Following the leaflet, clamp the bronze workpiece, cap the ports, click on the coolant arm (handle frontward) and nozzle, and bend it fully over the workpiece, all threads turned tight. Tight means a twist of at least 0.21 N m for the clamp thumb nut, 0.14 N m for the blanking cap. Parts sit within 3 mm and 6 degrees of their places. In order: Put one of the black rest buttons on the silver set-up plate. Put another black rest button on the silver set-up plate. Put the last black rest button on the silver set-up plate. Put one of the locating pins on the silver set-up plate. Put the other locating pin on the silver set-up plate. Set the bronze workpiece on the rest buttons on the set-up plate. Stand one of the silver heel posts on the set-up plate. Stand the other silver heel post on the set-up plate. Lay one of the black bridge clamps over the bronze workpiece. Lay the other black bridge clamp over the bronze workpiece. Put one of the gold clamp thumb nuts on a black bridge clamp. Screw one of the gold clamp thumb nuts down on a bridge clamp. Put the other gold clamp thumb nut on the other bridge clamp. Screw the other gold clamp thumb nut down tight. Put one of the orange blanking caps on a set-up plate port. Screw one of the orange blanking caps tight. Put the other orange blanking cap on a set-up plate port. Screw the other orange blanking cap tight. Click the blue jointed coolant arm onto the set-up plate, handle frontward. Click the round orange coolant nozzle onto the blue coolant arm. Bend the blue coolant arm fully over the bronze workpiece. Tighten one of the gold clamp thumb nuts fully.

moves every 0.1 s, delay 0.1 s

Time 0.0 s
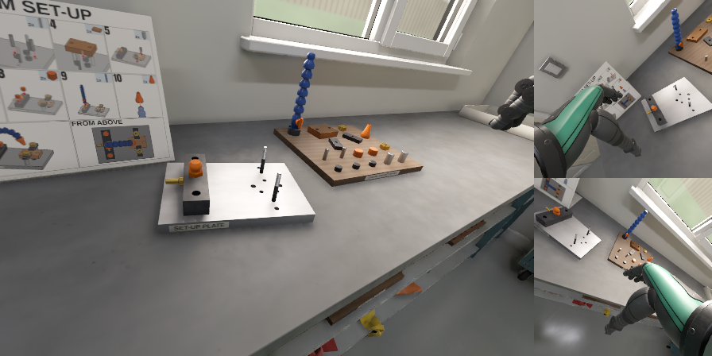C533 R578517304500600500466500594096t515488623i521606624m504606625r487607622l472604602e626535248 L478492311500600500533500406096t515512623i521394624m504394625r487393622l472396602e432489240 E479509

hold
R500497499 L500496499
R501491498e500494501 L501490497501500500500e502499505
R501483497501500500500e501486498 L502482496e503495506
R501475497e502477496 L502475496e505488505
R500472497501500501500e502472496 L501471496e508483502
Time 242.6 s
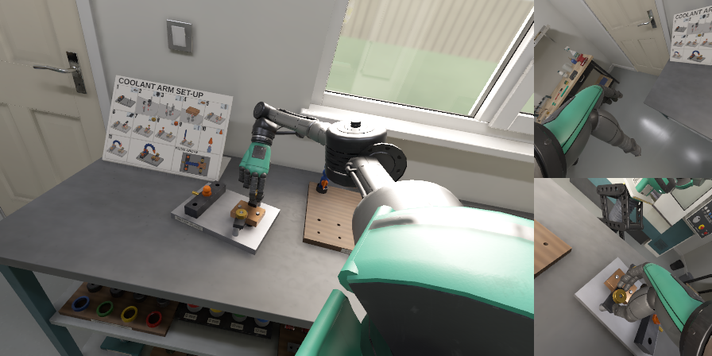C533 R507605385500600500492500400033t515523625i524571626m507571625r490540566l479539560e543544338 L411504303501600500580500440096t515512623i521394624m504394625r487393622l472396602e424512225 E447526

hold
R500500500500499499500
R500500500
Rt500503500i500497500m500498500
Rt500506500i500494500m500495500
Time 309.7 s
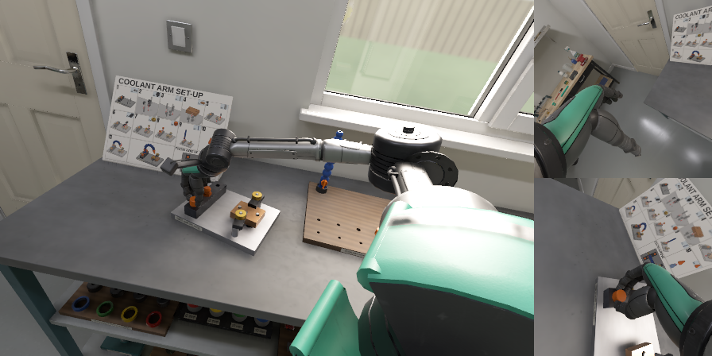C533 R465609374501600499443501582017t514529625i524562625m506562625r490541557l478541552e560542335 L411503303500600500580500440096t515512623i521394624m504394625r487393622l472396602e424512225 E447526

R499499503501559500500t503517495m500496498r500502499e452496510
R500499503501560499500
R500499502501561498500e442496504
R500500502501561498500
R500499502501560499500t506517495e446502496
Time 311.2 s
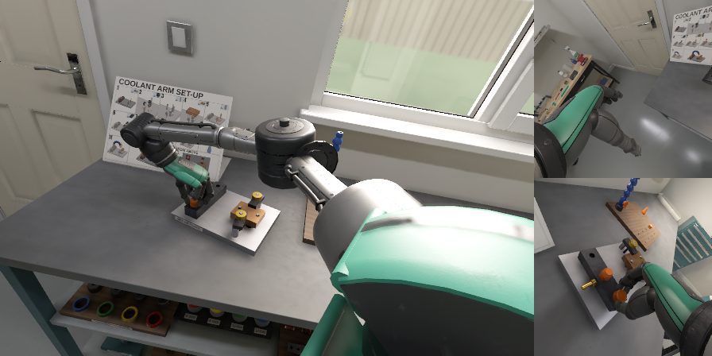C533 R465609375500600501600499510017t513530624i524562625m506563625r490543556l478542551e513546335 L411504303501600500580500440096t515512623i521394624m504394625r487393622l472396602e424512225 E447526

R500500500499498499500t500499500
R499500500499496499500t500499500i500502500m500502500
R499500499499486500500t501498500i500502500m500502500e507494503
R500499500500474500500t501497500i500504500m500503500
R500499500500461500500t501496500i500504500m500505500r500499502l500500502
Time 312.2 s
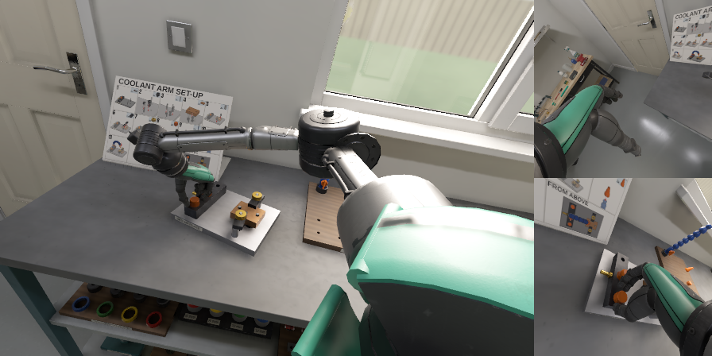C533 R465609375501600500554500584030t514524624i524569625m506570625r490541561l478541555e532541338 L411504303501600500580500440096t515512623i521394624m504394625r487393622l472396602e424512225 E447526

R501500500500447500500e549499495
R501500500500446500500m501500500r500501502
R500499500499446500500l500500501
R501500500499447500500
R501500500499451501500
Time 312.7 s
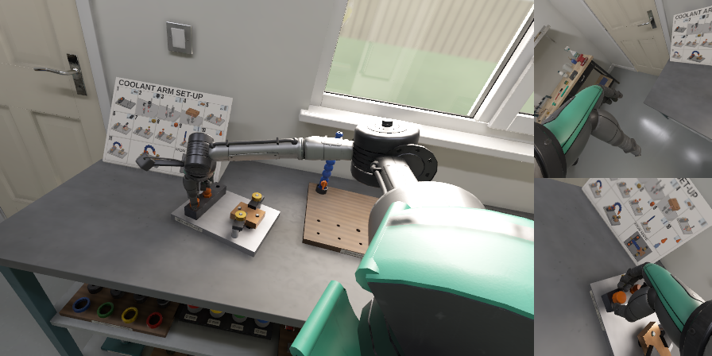C533 R464609375502600500463501593030t515524624i524569625m506570625r490540565l479539559e555542336 L410504303501600500580500440096t515512623i521394624m504394625r487393622l472396602e423512225 E447526

R501500501499455501500r500500501
R501500501499457501500
R501499501499459500500
R501500501499460500500
R500499501498459501500
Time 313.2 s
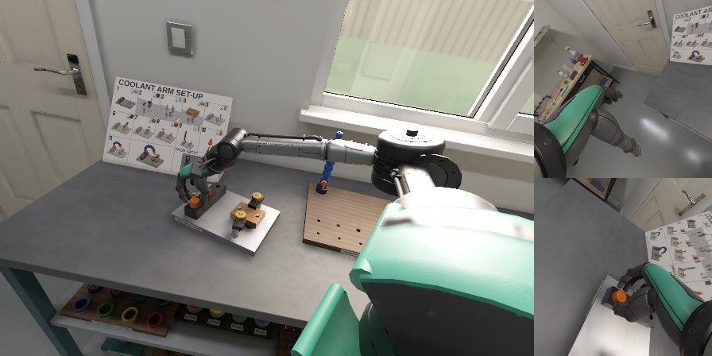C533 R465609374502600501407502538030t515524624i524569625m507570625r490540566l479539560e562543334 L410504303501600500580500440096t515512623i521394624m504394625r487393622l472396602e423512225 E447526

R500500500498457501500e479501507
R500499500499454501500
R499499500500450500500
R499499499499447500500
R500500499499445500500e438506506
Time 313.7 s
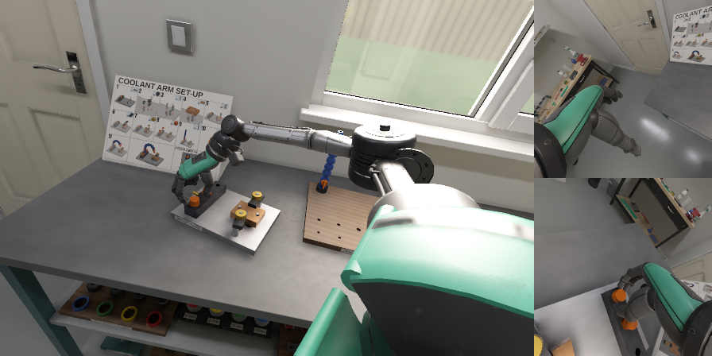C533 R465608374501600501407501462030t515524624i524569625m507570625r490540566l479539560e551544337 L411503303501600500580500440096t515512623i521394624m504394625r487393622l472396602e424512225 E447526

R500500499499449499500
R500500499499457499500
R501500498499470499500
R501500499500485499500
hold
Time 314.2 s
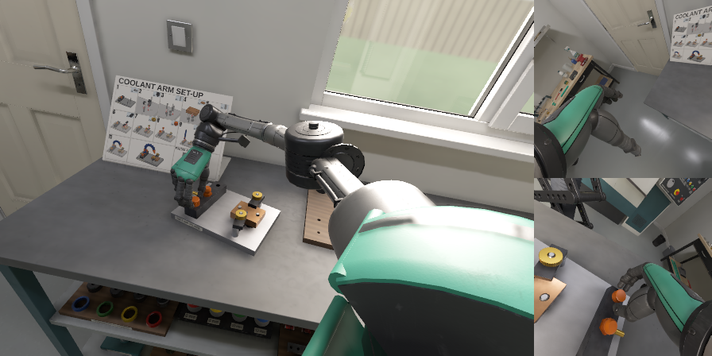C533 R465608374499600500461500408030t515524624i524569625m507570625r490540566l479539560e524547337 L411504303501600500580500440096t515512623i521394624m504394625r487393622l472396602e424512225 E447526

R501500500500499499500
hold
hold
R500500500500501499500t500503500i500499500m500498500
Rt500505500i500496500m500495500
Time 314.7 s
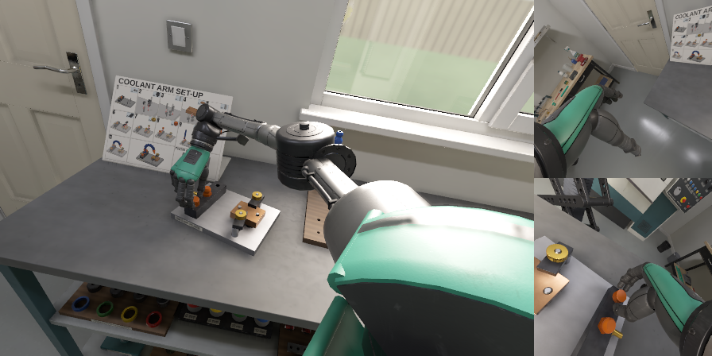C533 R465609374500600500466500406030t515524624i524569625m507570625r490540566l479539560e522547337 L411504303501600500580500440096t515512623i521394624m504394625r487393622l472396602e424512225 E447526

R501500500500502500500t500505500
Rt500505500i500496500m500495500
R500499500500502500500t500499500i500496500m500495500
R500499499500504500500t500499500i500496500m500498500
R500499500500515500500i500496500m499500500e521494503
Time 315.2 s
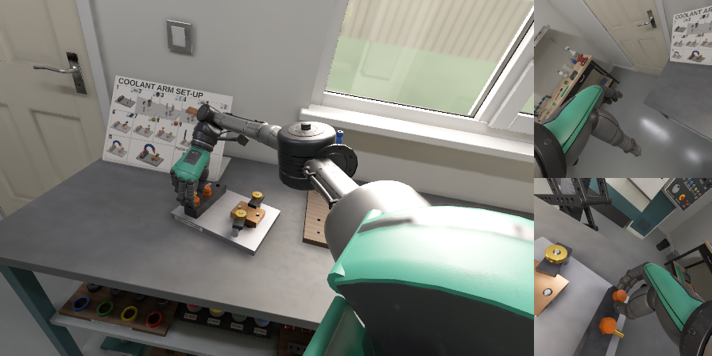C533 R465609375501600500463500407021t515528625i524564625m507564626r490540566l479539560e522547337 L411504303501600500580500439096t515512623i521394624m504394625r487393622l472396602e424512225 E447526

R501500501501529500500t500506499i500500499m499498499
R501500501501543500500t501511497i499497499m499495498r500501498l500500498
R501499501501553501500t502516496i499495498m500493497r500500497
R500498500501557501500i499493498m500492497l501500497
R500499500501556501500r500500497e553492491
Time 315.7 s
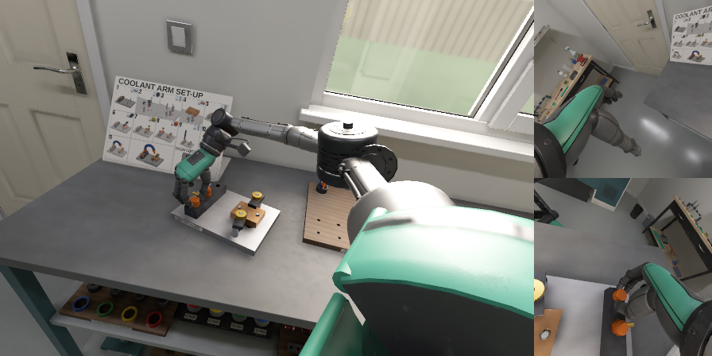C533 R465609374502600500420502440018t515530624i524564625m506563625r490540565l479539558e542545338 L411504303501600500580500439096t515512623i521394624m504394625r487393622l472396602e424512225 E447526

R500499500501551501500t501512497r500500497l501501497
R499498501501545501500r500500497
R499499501501542501500i498493498r500500497l500500498
R499499501501541501500t501513496r500500497l500500498
R499498500501541501500
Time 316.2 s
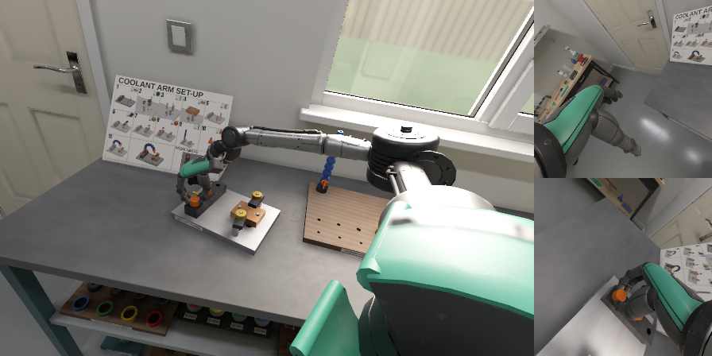C533 R465609374502600500402502521017t515530624i524563625m506562625r490540560l479540555e561542334 L411503303501600500580500440096t515512623i521394624m504394625r487393622l472396602e424512225 E447526

R499499501501542501500t501514496m500495498r500501497l500501498
R499499501501545501500
R499498501501548500500
R498498502501552500500r499501499l500501499
R498498502501556500500
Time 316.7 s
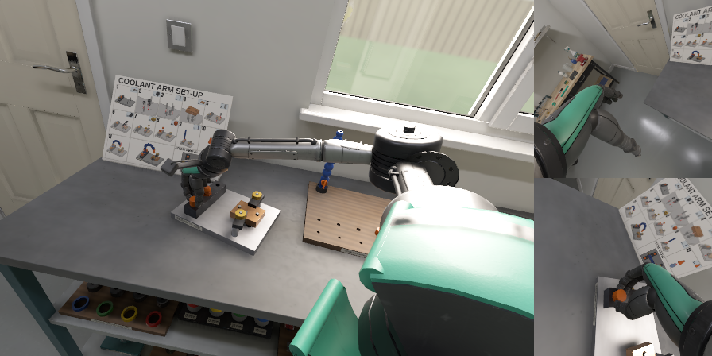C533 R465609374501600499443501582017t514530624i524562625m506562625r491541557l479541552e560542335 L411503303500600500580500440096t515512623i521394624m504394625r487393622l472396602e424512225 E447526

R499499502501559500500e451496510
R499499502501560500500t503515496i499496499r500502499
R499499501501560499500e442497504
R499499501500560499500
R499499501500560499500t506516496e445503496
